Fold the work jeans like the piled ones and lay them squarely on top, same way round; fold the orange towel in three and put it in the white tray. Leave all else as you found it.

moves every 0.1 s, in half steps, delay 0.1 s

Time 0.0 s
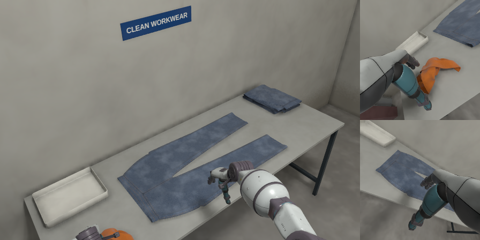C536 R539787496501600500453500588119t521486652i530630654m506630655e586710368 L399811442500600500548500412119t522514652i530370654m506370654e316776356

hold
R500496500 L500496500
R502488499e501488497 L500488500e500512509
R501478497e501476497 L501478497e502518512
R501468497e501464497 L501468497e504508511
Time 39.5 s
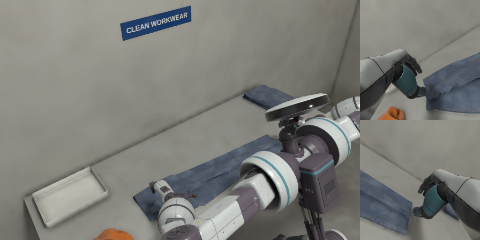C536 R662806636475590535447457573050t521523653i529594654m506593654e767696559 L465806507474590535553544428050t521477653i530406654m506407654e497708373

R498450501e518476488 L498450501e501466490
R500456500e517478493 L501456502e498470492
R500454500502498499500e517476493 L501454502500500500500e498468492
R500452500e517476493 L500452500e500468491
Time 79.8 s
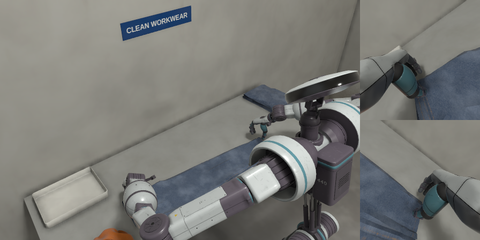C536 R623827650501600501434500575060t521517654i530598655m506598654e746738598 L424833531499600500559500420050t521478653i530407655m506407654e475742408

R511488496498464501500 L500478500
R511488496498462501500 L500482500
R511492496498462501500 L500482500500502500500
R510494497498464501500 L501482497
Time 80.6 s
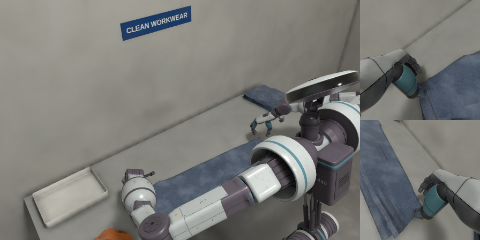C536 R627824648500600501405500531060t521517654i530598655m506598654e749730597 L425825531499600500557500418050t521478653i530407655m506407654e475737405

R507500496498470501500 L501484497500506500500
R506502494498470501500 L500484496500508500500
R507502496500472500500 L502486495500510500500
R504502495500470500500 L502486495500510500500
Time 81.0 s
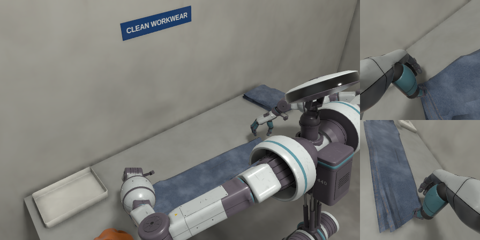C536 R628824647500600500401500510060t521517654i530598655m506598654e748731598 L425821530499600500552500415050t521478653i530407655m506407654e475735404

R506502494500470500500 L502488495502510499500
R506502494500470500500e489504508 L502488495501512497500
R506504494499470498500 L502490495499512498500
R504502495499470498500 L502490495500512500500
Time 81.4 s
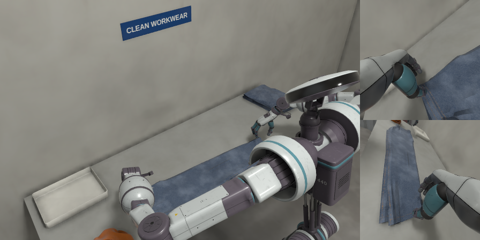C536 R630824646500600501401500489060t521517654i530598655m506598654e746732599 L425819529499600500545500411050t521478653i530407655m506407654e475733403

R504504495499472498500 L503492494500514500500
R505504497500472500500 L503490494500514500500
R504506495500470500500 L502490492500514500500
R504508495499472498500 L502494492500514500500
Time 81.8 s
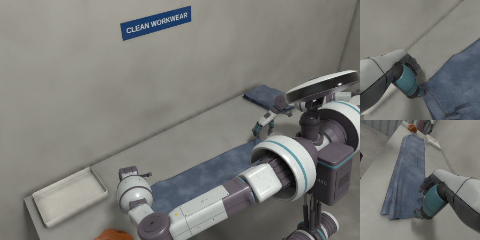C536 R631825645500600501405500468060t521517654i530598655m506598654e743735600 L426817528499600500536500407050t521478653i530407655m506407654e475732401

R504506495499474498500 L503496494500514500500
R505506497500478500500 L503498496501514497500
R503506496500480500500 L502498495499512498500
R503504496499482498500 L502500495500510500500
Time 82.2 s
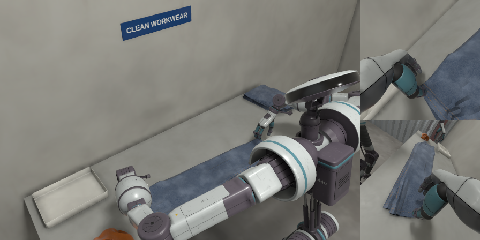C536 R632826644500600501412500453060t521517654i530598655m506598654e741738602 L426816527499600500528500404050t521478653i530407655m506407654e475731401

R502504499499486498500 L502498495500508500500e499492498
R502504499500488500500 L503500496500506500500e498492501
R501504497500490500500 L501498497500506500500
hold
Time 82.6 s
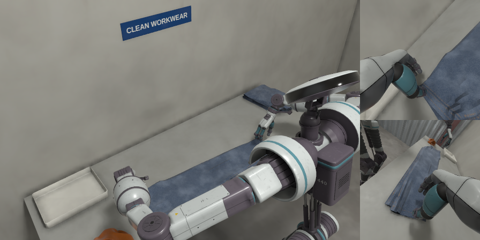C536 R632827644500600501418500442060t521517654i530598655m506598654e739740603 L427816525499600500521500402050t521478653i530407655m506407654e475730401

R502502499499496498500
R500500500500498500500
hold
hold
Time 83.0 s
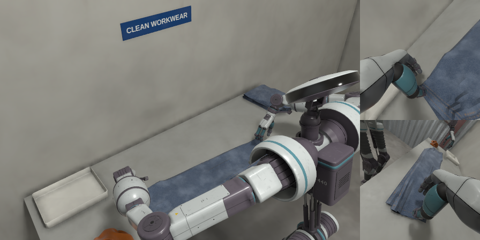C536 R632827643500600501420500440060t521517654i530598655m506598654e738740603 L427816525499600500520500402050t521478653i530407655m506407654e475730401

hold
R503510501t500505500i500497500m500497500
R503522501t500506500i500495500m500495500
R503536501t500506500i500495500m500495500
R502544504t500501500i500499500m499500500
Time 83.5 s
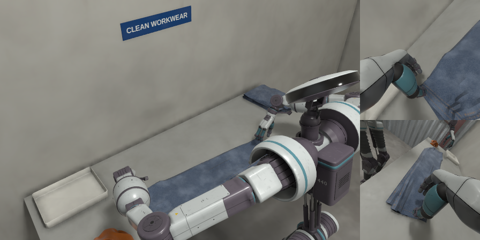C536 R632830644500600500420500440052t522522654i530595655m506594654e738742603 L427816525499600500520500402050t521478653i530407655m506407654e475730401

R502548504t500509498i500495499m500497499e489516504
R501548502t500501500i500499500m500499500e489514504
R501540502t500504499i500497500m500498500
R502526504t501510498i500493499m500496499
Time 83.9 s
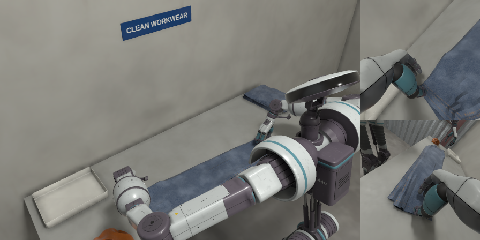C536 R633839644500600500420500440044t522527653i530591654m506592654e736744603 L427816525499600500520500402050t521478653i530407655m506407654e475730401

R503514501t500498500i500500501m500499500
Ri500502501 L502502499
hold
hold
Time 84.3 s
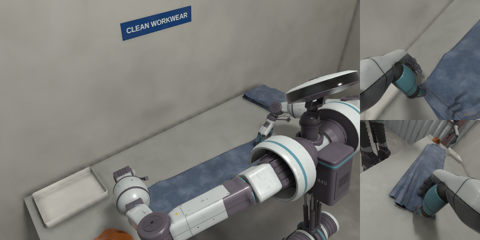C536 R633843644500600501420500440044t522526653i530590655m506591654e735746603 L427816525499600500520500402050t521478653i530407655m506407654e475730401

hold
hold
R500504500
R500506500
R499508498
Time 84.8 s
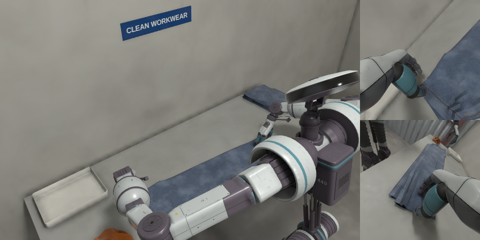C536 R633843644500600501420500440045t521525653i530591655m506591654e735746603 L427816525499600500520500402050t521478653i530407655m506407654e475730401

R500508500
R500508500
R500508500
R500508500
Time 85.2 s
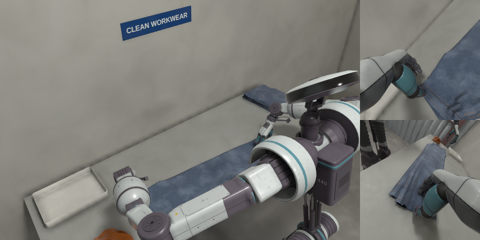C536 R633844644500600500420500440045t521525653i530590655m506591654e735747603 L427816525499600500520500402050t521478653i530407655m506407654e475730401

R500508500i500501499
hold
Ri500502500m500501501
Rt500500501
hold
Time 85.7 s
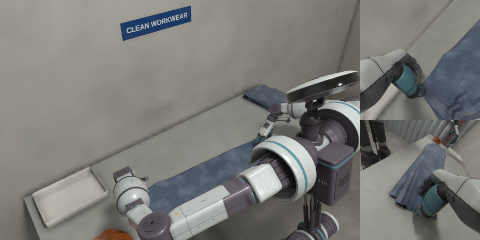C536 R633845644500600500420500440045t521525653i530591654m506591654e734747603 L427816525499600500520500402050t521478653i530407655m506407654e475730401

hold
Rm500502501
hold
Rt500499500
Rt500503499i500500501m500499500
Rt500506499i500497500m500495500
Ri500496500
Rt500504500i500495500m500495500
Rt500503500m500495500
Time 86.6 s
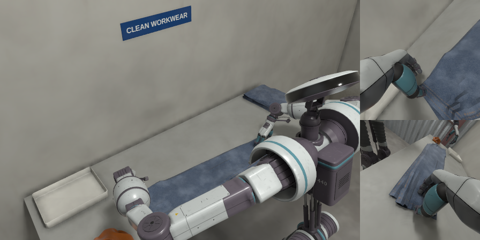C536 R633845644499600500420500440039t521529653i530589654m506588655e734747603 L427816525499600500520500402050t521478653i530407655m506407654e475730401

Rt500503500i500495500m500495500
Rt500504500i500495500m500495500
Ri500494500m500494500
Rt500504500i500494500m500494500
